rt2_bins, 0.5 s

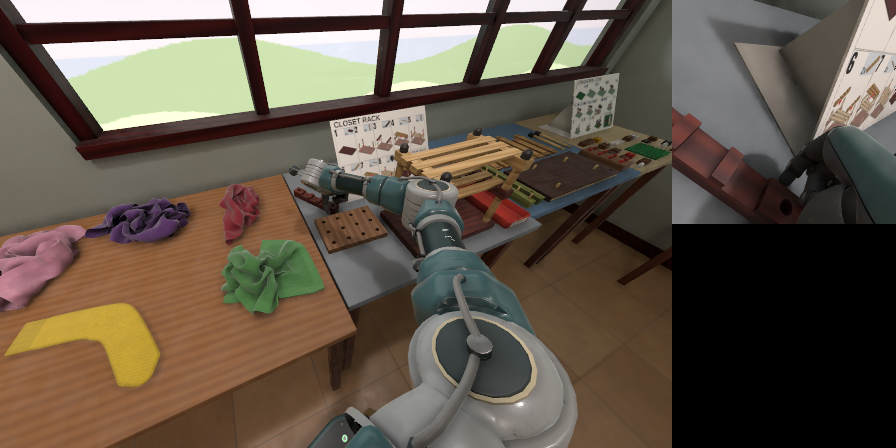R 603 -491 22, -1 0 -100, 26 -96 0, 28, tips 15 17 124, 15 76 126, 6 43 74, -10 40 66, -21 39 59. Base. Camera 114 -61 570, 53 -48 -70, -67 -74 0

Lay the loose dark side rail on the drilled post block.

0 178 141 126 129 126 120 181 128 128 128 128 128 128 128 128 129 128 128 128 128 128 128 128 128 128
